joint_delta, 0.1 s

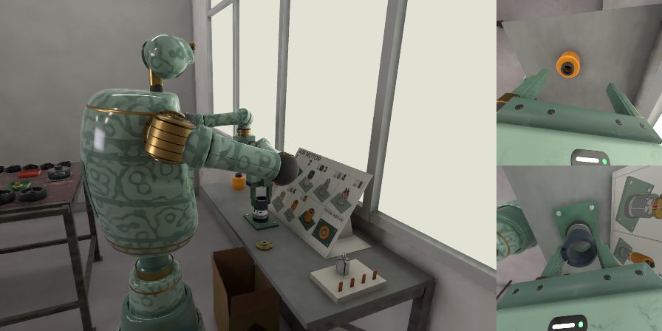R joints 76 7 -88 89 -144 109 -47, 416 32 946, 1 0 -100, 100 7 1, 55. L joints 70 60 -61 84 117 -117 -48, 498 422 1019, 0 0 -100, 95 -31 0, 110. Torso joints 389. Base. Camera -45 -941 1404, 37 89 -28, 92 -38 1

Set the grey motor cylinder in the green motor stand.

R492497479485510464513490 L498500500499498502498500 T501 B500500500
